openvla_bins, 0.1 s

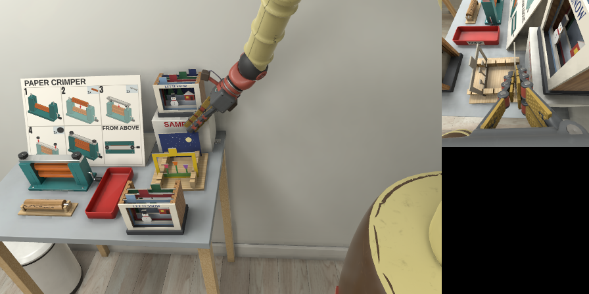R -91 -64 1045, -65 58 50, 4 -63 78, 2. Base. Camera 719, -8 -78 -62

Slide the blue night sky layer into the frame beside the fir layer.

128 125 126 128 128 128 0 128 128 128
